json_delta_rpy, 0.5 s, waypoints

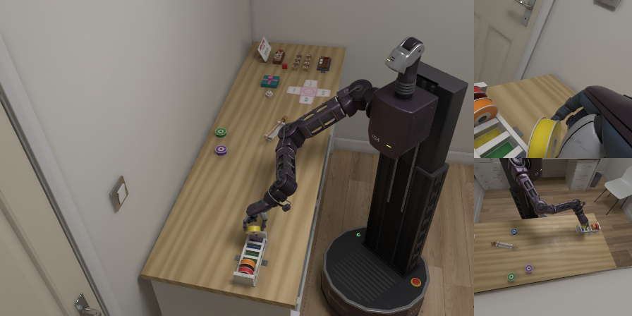R 648 -108 929, 31 14 -94, 84 -51 20, 33, tips 12 9 105, 13 70 105, 6 38 53, -8 35 48, -18 34 43. Base. Camera 1276 811 2271, -40 -63 -67, -81 58 -7

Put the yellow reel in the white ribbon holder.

{"arm": {"position": {"x": 57.6, "y": 47.9, "z": -12.0}, "rotation": {"roll": 15.0, "pitch": 0.8, "yaw": -14.1}, "grip": 0.22, "thumb": {"thumb_x": 2.0, "thumb_y": 15.0, "thumb_z": -1.0}, "index": {"index_x": 1.0, "index_y": -14.3, "index_z": -1.6}, "middle": {"middle_x": 0.0, "middle_y": -0.5, "middle_z": 0.7}, "ring": {"ring_x": 0.0, "ring_y": 0.6, "ring_z": -0.6}, "little": {"little_x": 0.0, "little_y": 1.0, "little_z": -1.0}}, "base": {"forward": 0.2, "left": 0.1, "turn_left": 0.0}}
